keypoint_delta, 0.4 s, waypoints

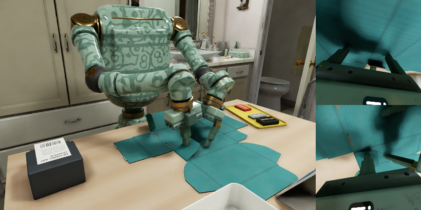R 93 334 608, 15 98 8, 84 -18 51, 0. L 137 354 673, -41 88 -24, 51 0 -86, 106. Base. Camera 372, 0 33 94, 100 0 0

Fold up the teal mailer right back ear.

R520518510470501482478506487 L499509500503501497499500505 B500500500
